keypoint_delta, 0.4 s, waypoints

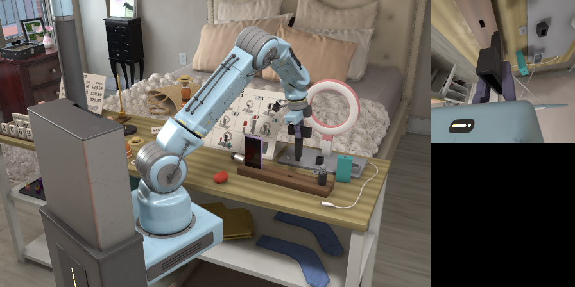R 278 648 1481, 14 99 -9, 51 0 86, 19. Base. Camera 827, -1 42 91, 100 2 0

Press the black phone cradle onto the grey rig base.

R581498569513501519492500488 B500500500
